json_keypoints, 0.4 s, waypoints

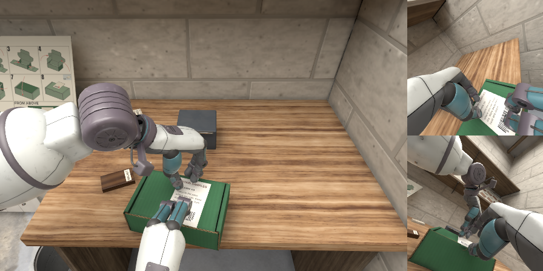R 489 -39 923, 84 6 -53, 54 -5 84, 27, tips 21 34 153, 30 81 154, 6 81 154. L 607 -26 918, 4 -3 -100, -80 59 -5, 16, tips 19 -34 156, 30 -70 154, 6 -71 154. Base. Camera 236 -166 1379, 73 20 -65, 25 -97 -1
{"right": {"points": [387.9, -46.4, 987.3, 476.6, -37.5, 903.6, 501.8, -40.0, 943.1], "thumb": [21.1, 34.1, 153.4], "index": [30.2, 81.4, 154.4], "middle": [6.2, 81.4, 154.0]}, "left": {"points": [602.8, -22.8, 1037.9, 592.5, -15.7, 917.1, 621.5, -37.2, 918.8], "thumb": [19.4, -34.2, 155.7], "index": [29.6, -70.4, 154.4], "middle": [6.0, -70.9, 154.4]}, "base": [0.0, 0.0, 0.000]}

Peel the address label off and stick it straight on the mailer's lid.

{"right": {"points": [397.9, -44.7, 962.9, 486.7, -35.9, 879.3, 511.9, -38.4, 919.0], "thumb": [21.2, 33.6, 153.3], "index": [30.2, 81.6, 154.4], "middle": [6.3, 81.6, 154.0]}, "left": {"points": [628.1, -11.6, 1061.5, 621.0, -7.6, 940.9, 646.8, -21.5, 942.5], "thumb": [20.9, -42.2, 154.0], "index": [29.6, -71.5, 154.4], "middle": [6.0, -71.7, 154.4]}}
